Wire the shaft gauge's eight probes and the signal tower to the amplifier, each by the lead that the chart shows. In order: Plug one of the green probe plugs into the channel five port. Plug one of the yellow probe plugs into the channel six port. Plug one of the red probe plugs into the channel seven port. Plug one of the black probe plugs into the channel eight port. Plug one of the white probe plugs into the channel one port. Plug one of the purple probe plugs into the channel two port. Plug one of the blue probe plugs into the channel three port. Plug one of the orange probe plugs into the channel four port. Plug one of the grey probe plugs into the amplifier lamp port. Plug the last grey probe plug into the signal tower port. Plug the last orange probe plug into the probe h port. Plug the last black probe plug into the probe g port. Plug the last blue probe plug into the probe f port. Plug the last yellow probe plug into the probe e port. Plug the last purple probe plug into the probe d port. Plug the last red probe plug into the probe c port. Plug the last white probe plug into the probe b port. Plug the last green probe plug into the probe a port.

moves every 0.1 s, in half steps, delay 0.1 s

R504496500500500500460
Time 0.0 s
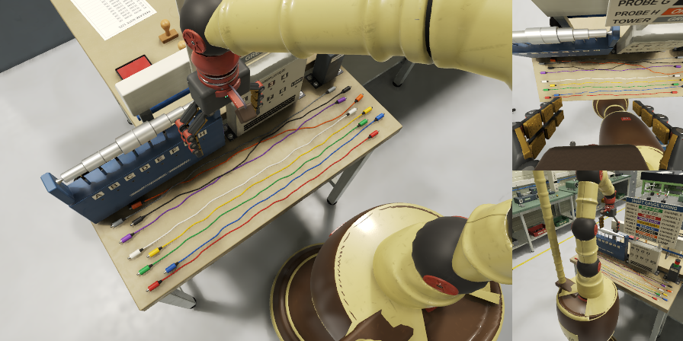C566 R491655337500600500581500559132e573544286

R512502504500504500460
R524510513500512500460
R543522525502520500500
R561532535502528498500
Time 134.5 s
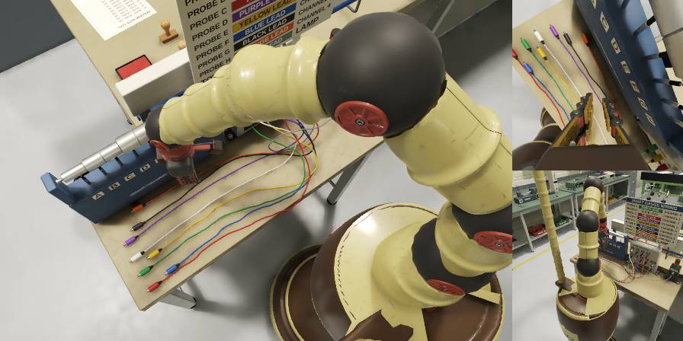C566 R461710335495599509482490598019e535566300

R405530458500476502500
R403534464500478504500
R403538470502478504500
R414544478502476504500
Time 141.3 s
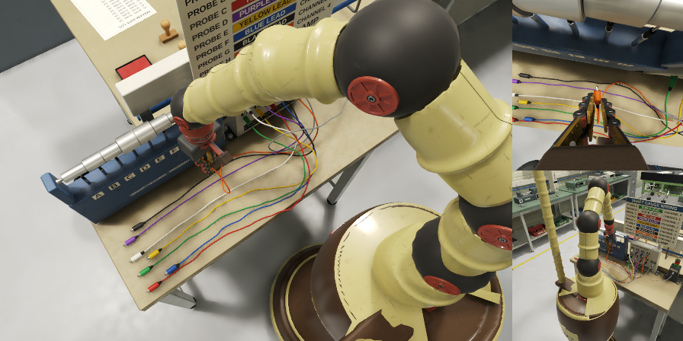C566 R476711346499600504570498572012e540566306

R509510544500518502500
R501508532
R498504520502502500500
R500500510
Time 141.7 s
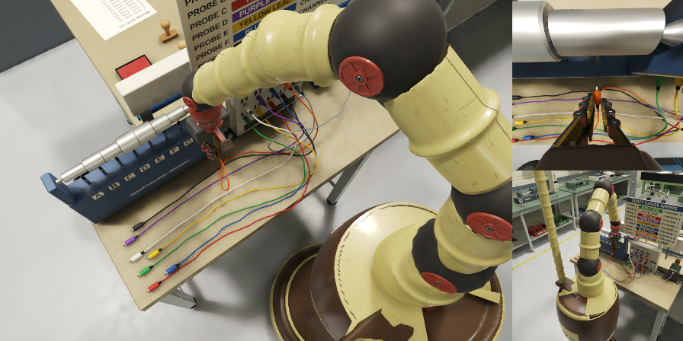C566 R479714356499600503580500561012e539569312

hold
hold
R502496498
hold
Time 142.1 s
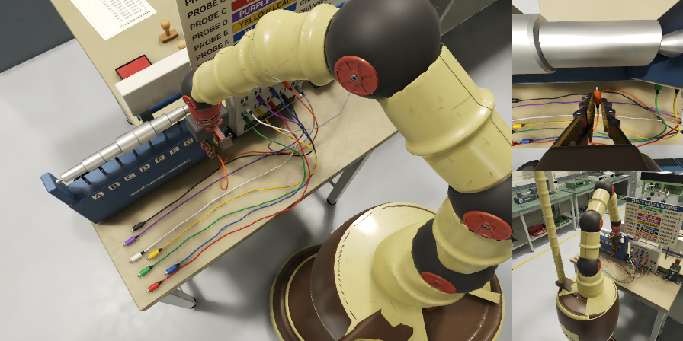C566 R478714357498600503580499560012e539569313

hold
R498498504498500502500
R494500508
R492500510
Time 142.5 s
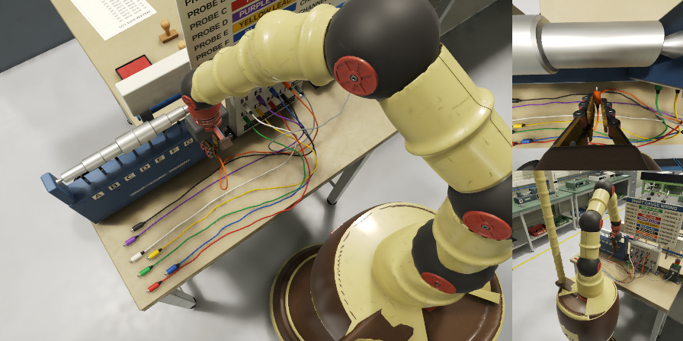C566 R478714358498600503580500560012e539570313

R494498508
R494496508
R496496510500500502500
R494496512
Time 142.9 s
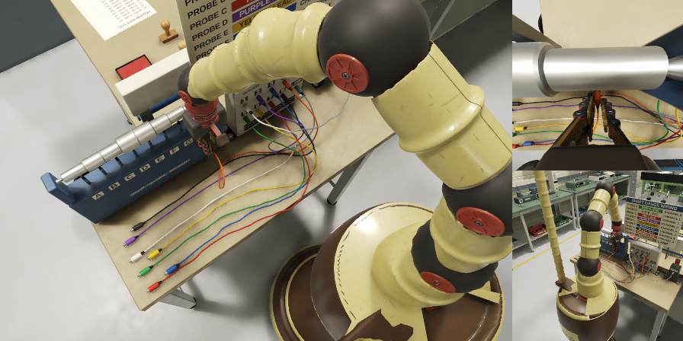C566 R476715360498600502580500560012e537571314

R492496514
R490496516
R490496518
hold
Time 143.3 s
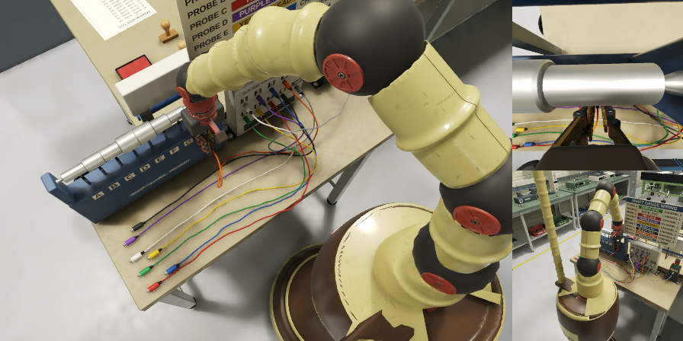C566 R475715361498600501580501560012e536572316

hold
R498494504
R500494500
R504494496
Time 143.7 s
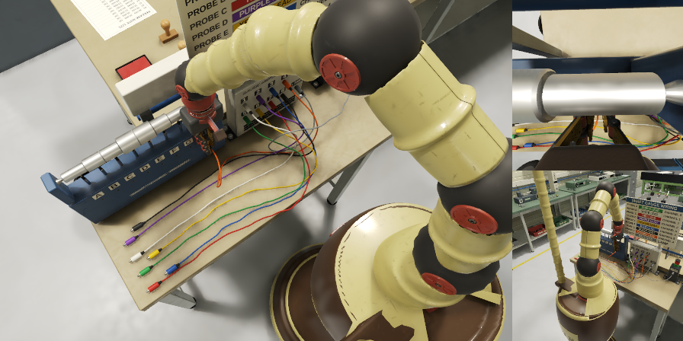C566 R474715362498600501580501560012e536573316

R506494494
hold
hold
R506494494500500500514
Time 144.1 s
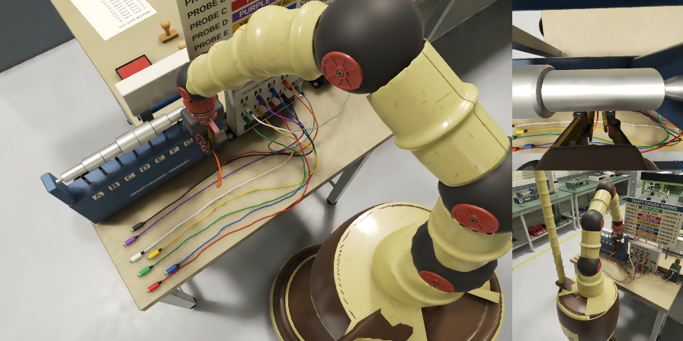C566 R474715362497600502580501560012e537572315

R506494494500500500507
hold
hold
hold
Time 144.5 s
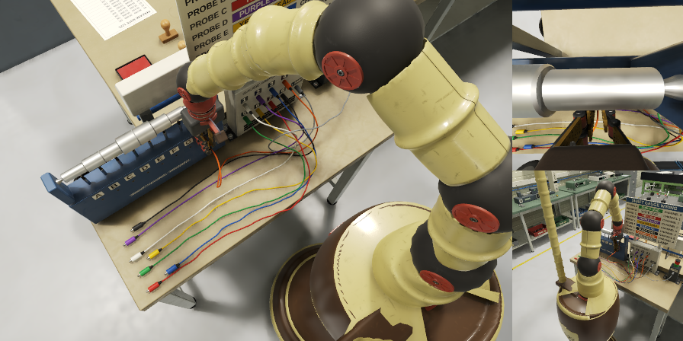C566 R475715361497600502580501560014e537571315

hold
R502492500
R502482498
R502468488500498500500
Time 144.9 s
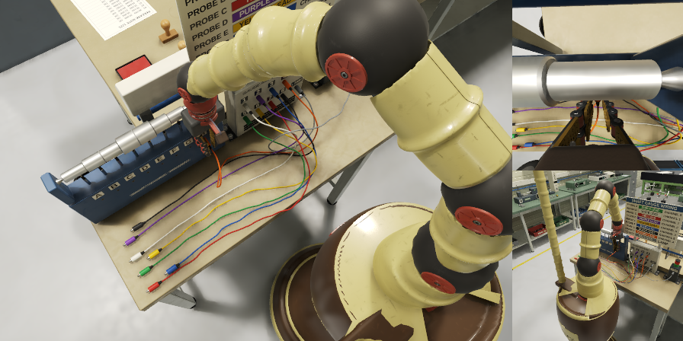C566 R475714361497600502580501560019e537571315

R503456474500494500500
R497456460500484500500
R489468448500472500500
R481484442500464500500
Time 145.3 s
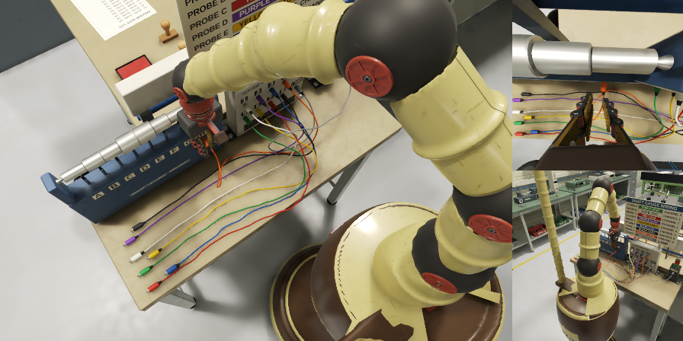C566 R474706354497600502574501567019e540566310

R471496441500462500500
R465504445500462502500
R461508447500462502500
R459510451498462502500
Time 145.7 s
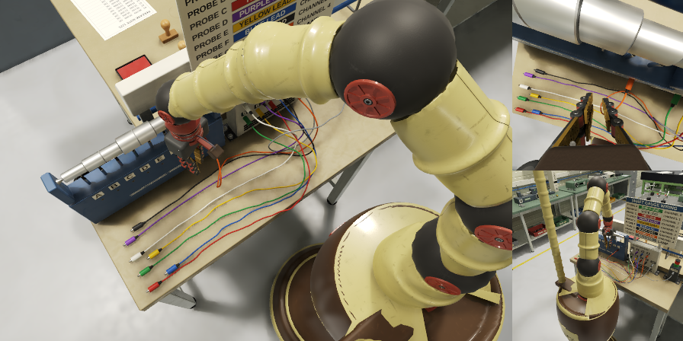C566 R467706342496600502552500585019e538565304

R455510453498462502500
R455514457500462502500
R453516459500462502500
R453516459500462502500
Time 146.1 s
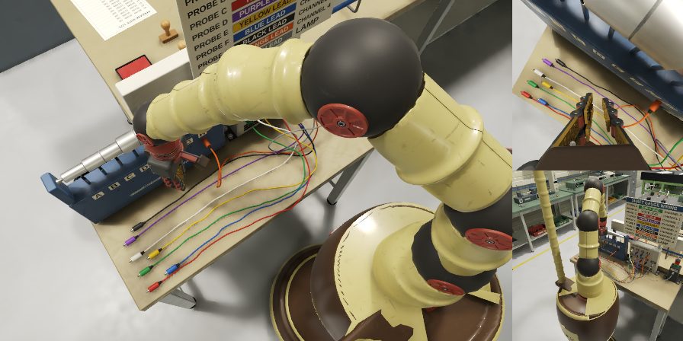C566 R456710332495600501525500597019e532569301

R449516463500462502500
R449516463498462502500
R449516465498462502500
R449516465500462502500
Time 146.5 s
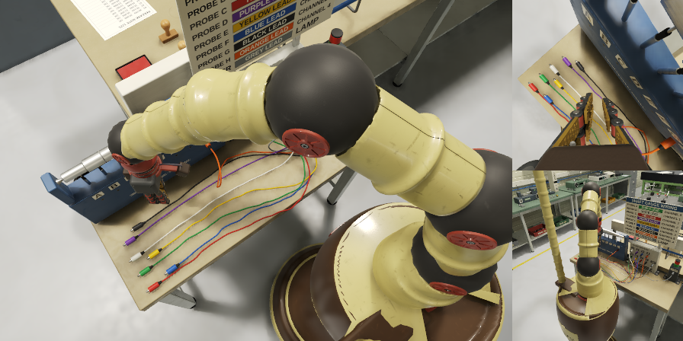C566 R444714323495600499496501600019e524574299

R449520467500462504500
R453526469500462504500
R457532471500462502500
R464538477498462502500
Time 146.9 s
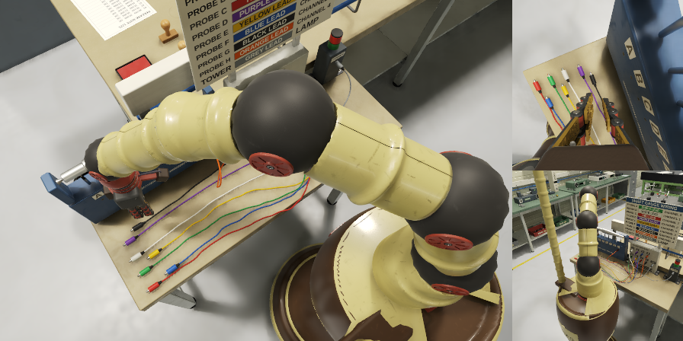C566 R433720316495600498467500594019e515581296

R476538485498462502500
R488532492500470502500
R496522494500482504500
R502512496500492502500
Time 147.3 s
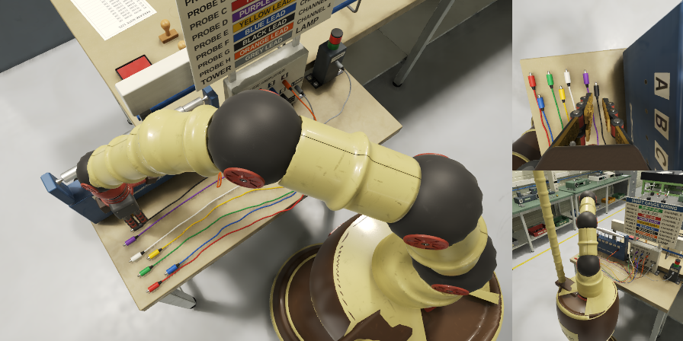C566 R428729313496600496445501583019e508589296

hold
hold
hold
R500508502494500496500
R498520502490502492500
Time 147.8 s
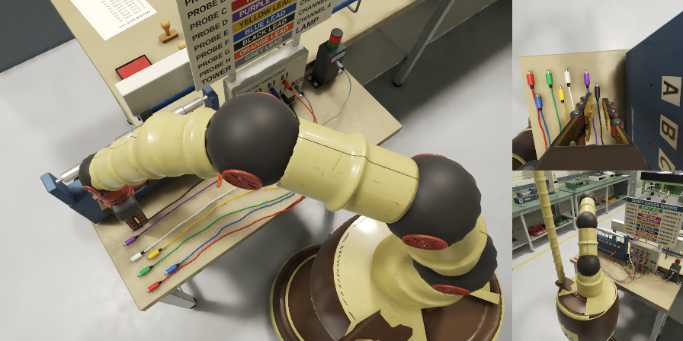C566 R428730313495600496443501582019e508590296

R496532502488502490500
R498536500490500490500
R502530498494500494500
R504520496
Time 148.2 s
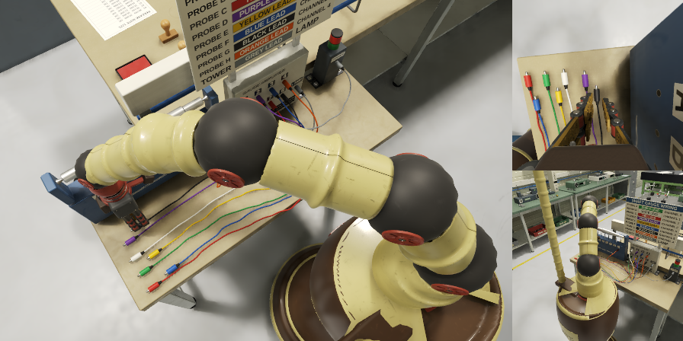C566 R426737313503599488444511582019e502599300

R504510496
R504508498
hold
hold
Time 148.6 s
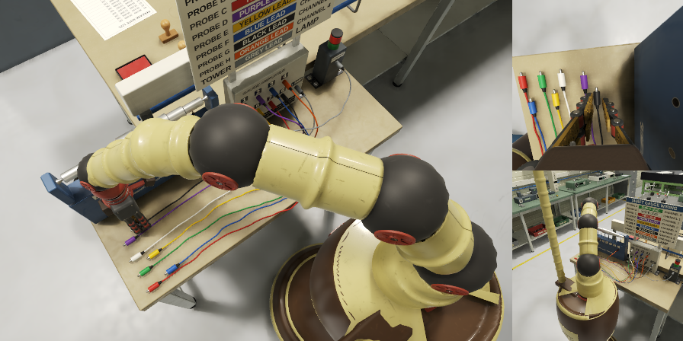C566 R427741313503599488444512582019e500602300

R504498500500500500481
hold
hold
hold
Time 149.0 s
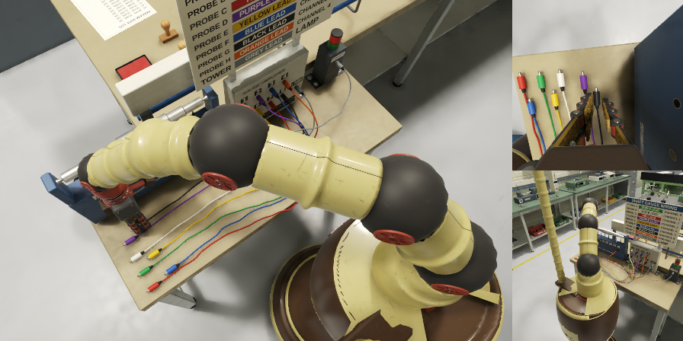C566 R426741313503599488444512582019e500602300

hold
hold
hold
hold
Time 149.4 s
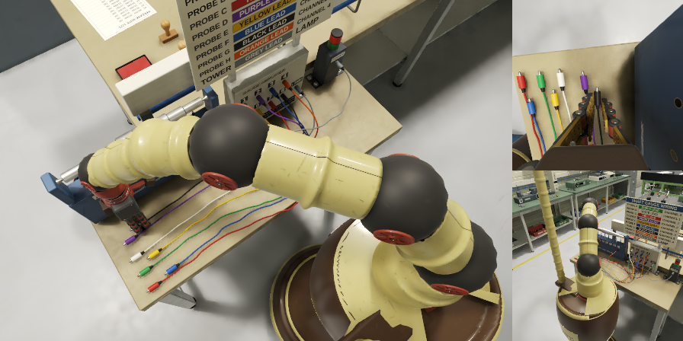C566 R427741313504599488444512582013e500602300

hold
hold
hold
hold
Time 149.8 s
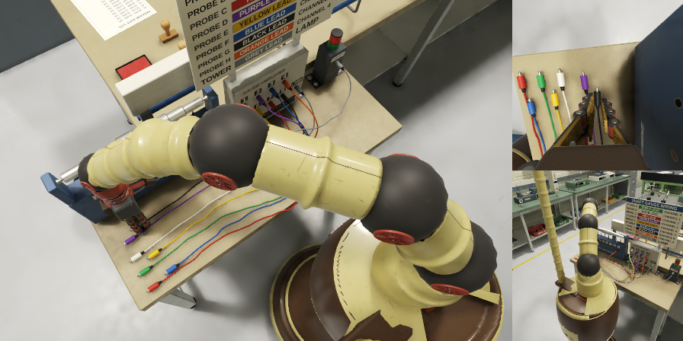C566 R427741313504599487444512582012e500602300

R502494500
R502486500
R502474502500504502500
R506460504500512502500
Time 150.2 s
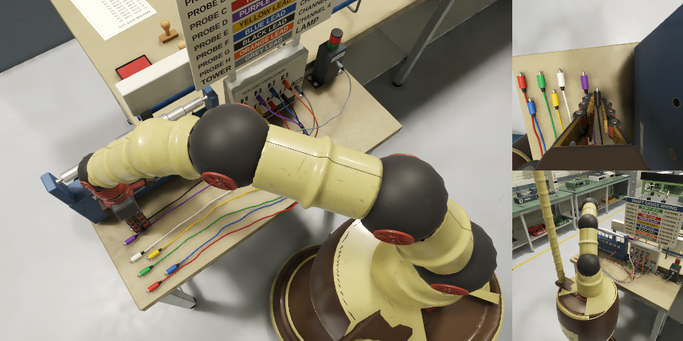C566 R427741313504599488444512582012e501602300

R510450506502520500500
R514444506502530500500
R520442506502534500500
R526444509502536500500
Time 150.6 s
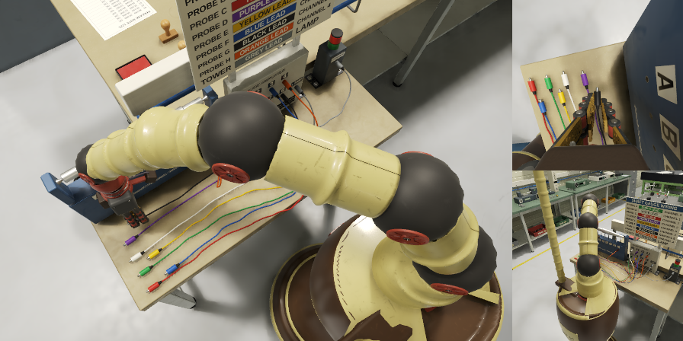C566 R428731314501599488457511590012e505594300

R532446511502536500500
R540452513502534500500
R544456513502534500500
R546462515504536500500
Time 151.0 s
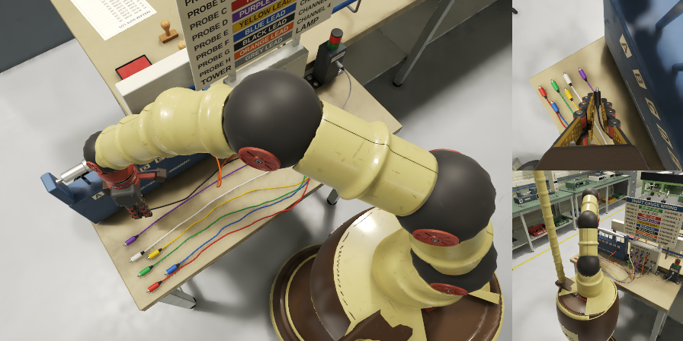C566 R435720317497599490483509598012e514583299

R548466517504536500500
R552470519502536498500
R554474521502536498500
R553480525502536498500
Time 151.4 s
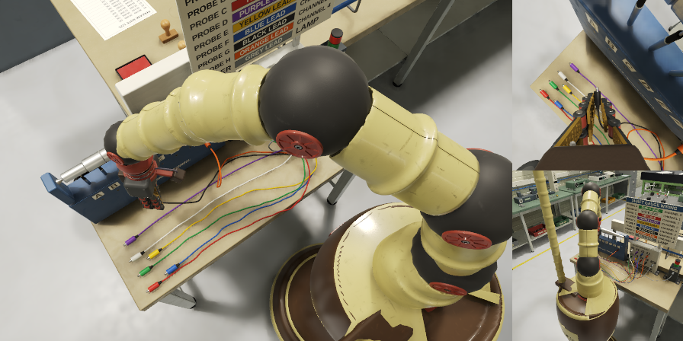C566 R445713320494600493510507599012e523574299

R553484527502534498500
R551490531504534498500
R549492535504536498500
R547496537502536498500
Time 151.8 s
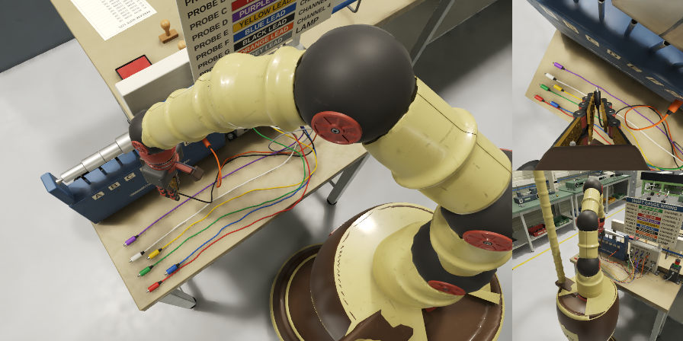C566 R456711327493600497536505593012e531569300

R545500541502536498500
R541504543504536498500
R535504547504536498500
R529506551502534496500
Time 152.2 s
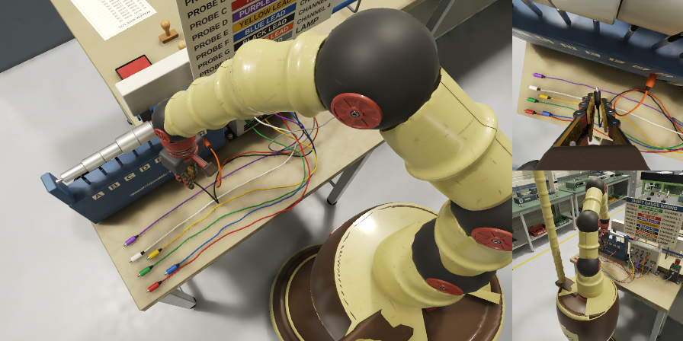C566 R465711336494600500561504579012e536567303

R523510551502534498500
R513512546502526498500
R505510538502516498500
R499506526502508500500
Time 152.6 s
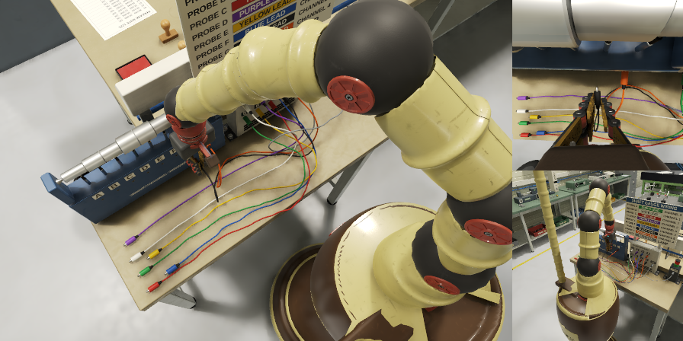C566 R470714347496600502578502563012e535569308

R498502516
hold
hold
hold
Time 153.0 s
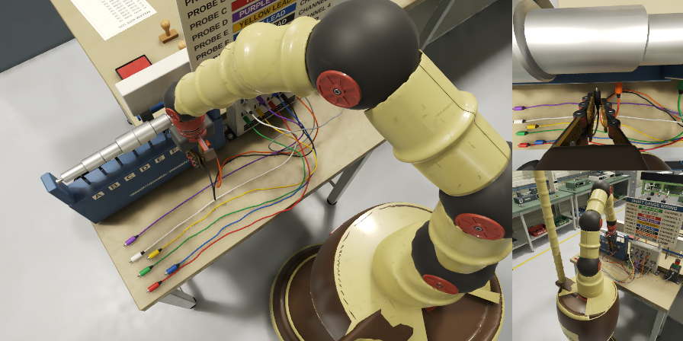C566 R469715351496600503580501560012e534571310

R498496506502498500500
R494496510502498498500
R494496510
R496498508
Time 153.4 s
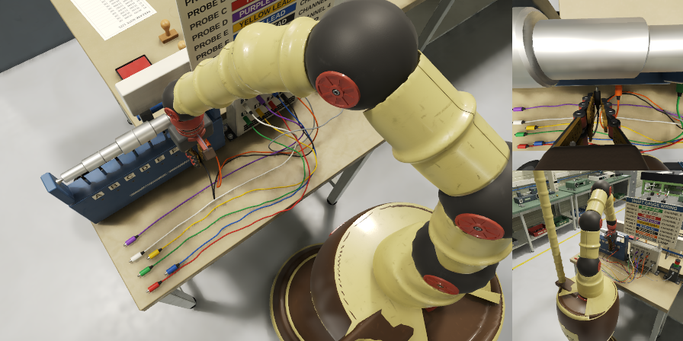C566 R468715352497600504580500560012e533571311

R498496510
R496496512
R494496512
R492496514
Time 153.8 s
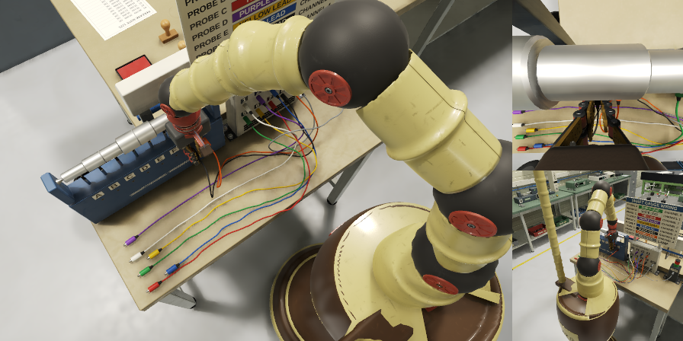C566 R466715354497600504580500560012e532572312

R490496516
R490496518
hold
hold
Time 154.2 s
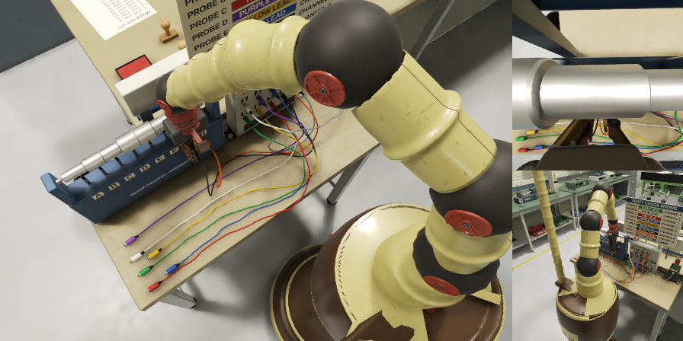C566 R465715356498600503580500561012e531574313

R498494506
R500494502
R504494498
R506494494
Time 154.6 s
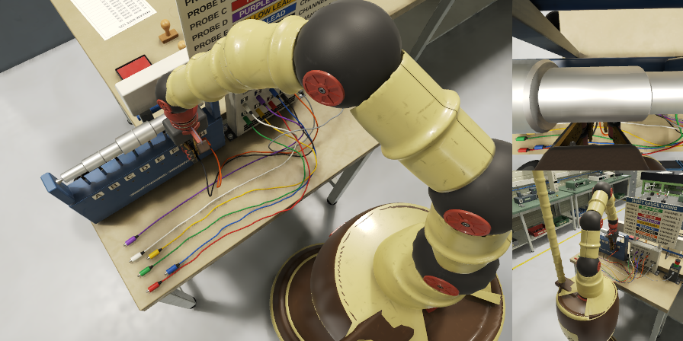C566 R465716356498600503580500560012e531574313

hold
hold
R506494496500500500514
R506494496500500500507
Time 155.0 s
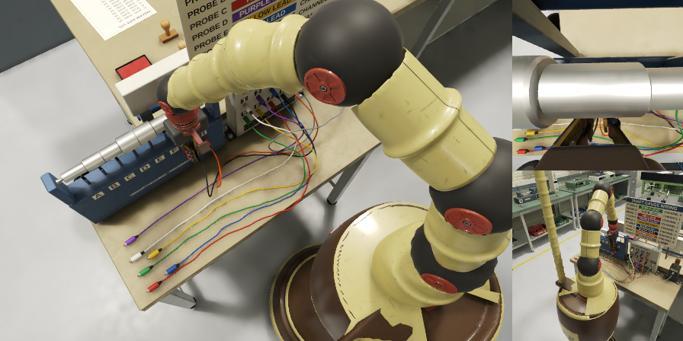C566 R465716356497600504580500560012e532573312

hold
hold
hold
hold
R502492498
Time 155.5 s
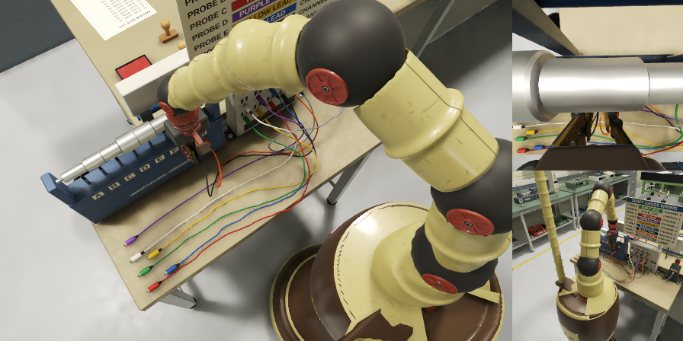C566 R466715355497600504580500560019e532573312

R502482496
R504468488500498500500
R507460476500494502500
R505460462500486502500
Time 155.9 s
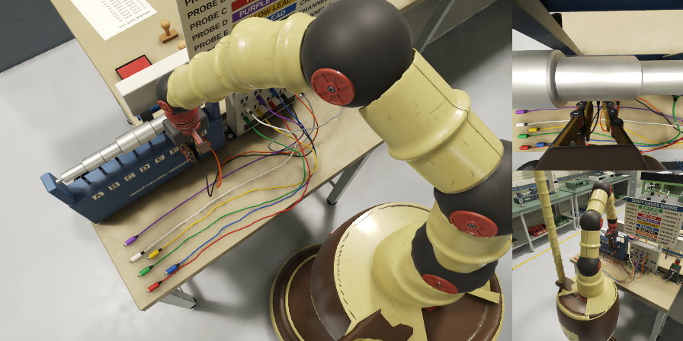C566 R466712354497600504579500561019e534571311

R503466448498474502500
R501480440496466500500
R503490438496464500500
R503498436496464502500
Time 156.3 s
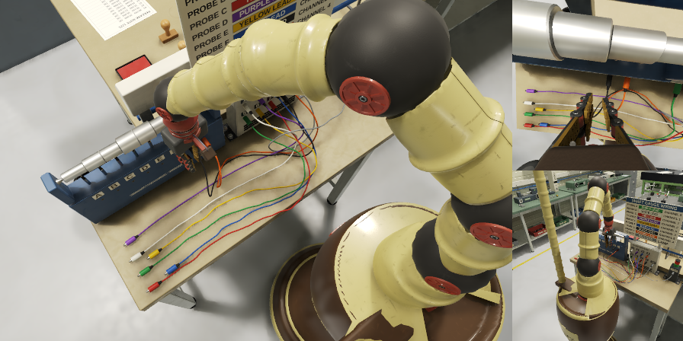C566 R466706343495600502567501574019e538565304

R505502436498464502500
R505506434498462502500
R505508434496462500500
R503508438496464500500
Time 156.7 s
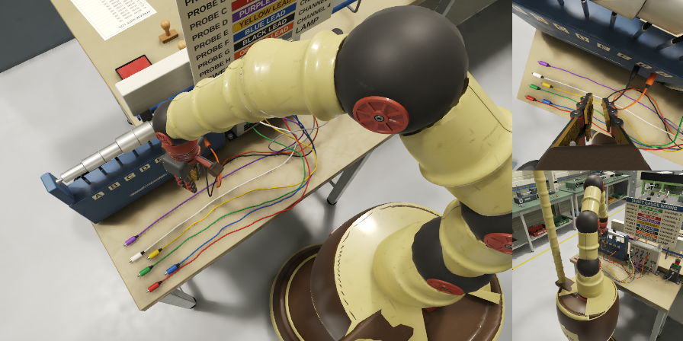C566 R467707329494600500544503590019e539564298

R503512438496464500500
R503514436494464502500
R499514436494464502500
R495514438496464500500
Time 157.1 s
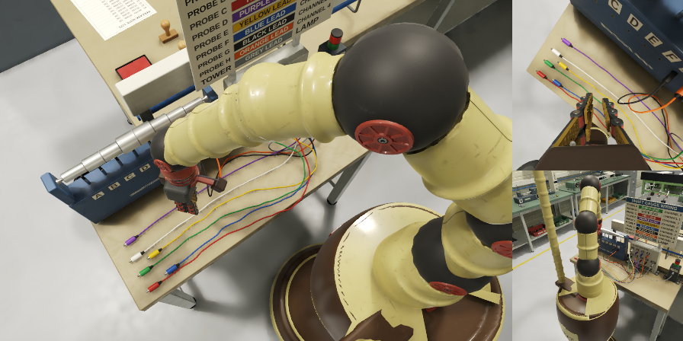C566 R467710315495600496518505598019e538564294

R491514440496464500500
R487516442496464500500
R481518444496464500500
R475518447496464500500
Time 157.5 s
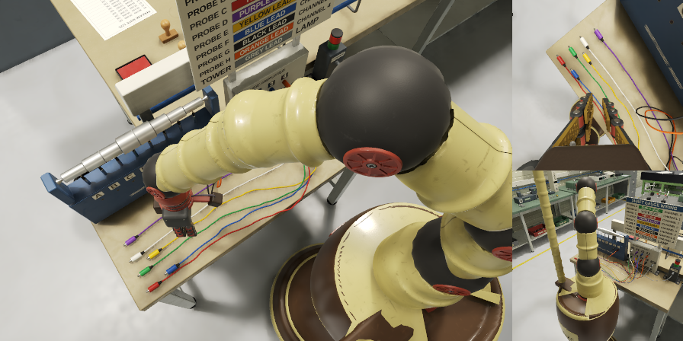C566 R464714302497600492490507599019e534566290

R471522451496464500500
R469526455496462500500
R471534459496462500500
R475536469496464500500
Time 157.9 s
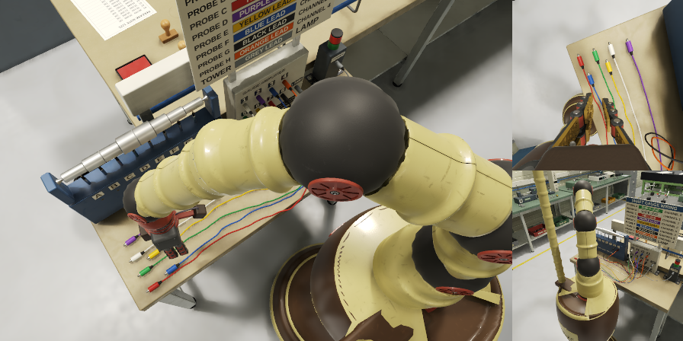C566 R457720291501599490463510592019e525572286

R486538480496466500500
R494532488498474500500
R500522494500484500500
R502510496500492502500
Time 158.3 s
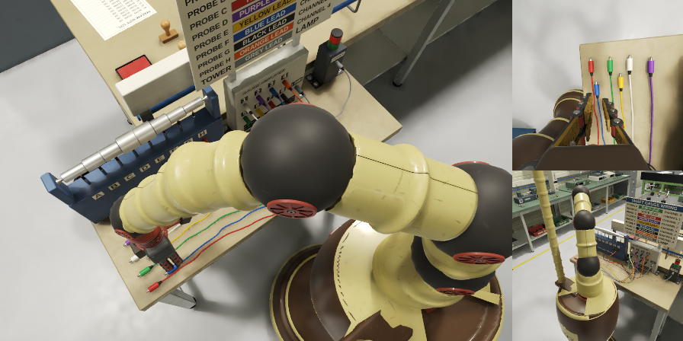C566 R453729286505599488441512580019e517579285

R504502498
hold
hold
hold
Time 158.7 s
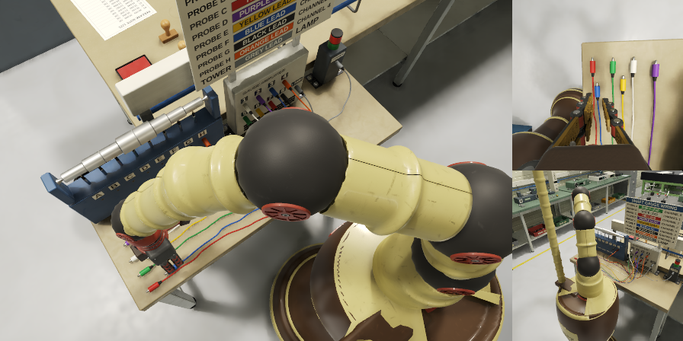C566 R453730285505599489438512578019e516580285

R502508498
R502520496498502500500
R504530496
R502532496500502500500
